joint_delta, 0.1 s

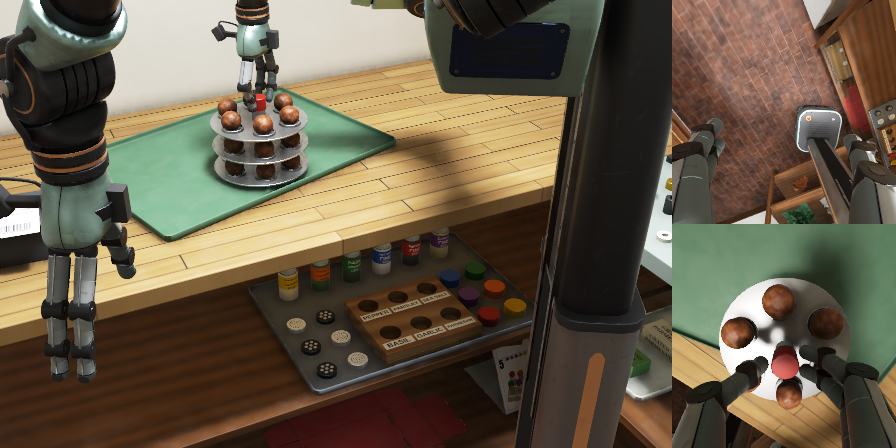R joints 2 48 98 48 -97 110, 426 -464 1014, 0 0 -100, -25 -97 0, 33, tips 0 -26 145, 12 24 146, -12 24 147. L joints -33 138 119 116 -38 122, 419 366 1153, 0 0 -100, 0 -100 0, 126, tips 0 75 145, 12 -74 147, -12 -74 147. Torso joints 894. Base. Camera 143 951 1620, 8 -85 -52, -100 -9 -1

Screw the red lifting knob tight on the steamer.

R500499500499499200501t500500500i500501500m500500500 B500500500
